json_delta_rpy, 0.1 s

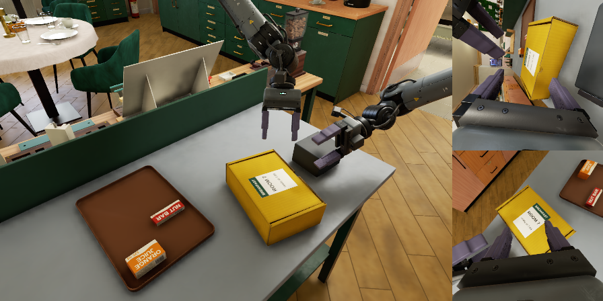R 312 68 192, 38 55 -74, 82 -57 0, 68. L 210 127 136, 95 -7 -31, -31 3 -95, 94. Base. Camera 735 526 628, -38 -68 -63, -87 49 0

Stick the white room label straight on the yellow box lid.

{"right": {"position": {"x": 0.5, "y": -1.4, "z": 1.6}, "grip": 1.00}}
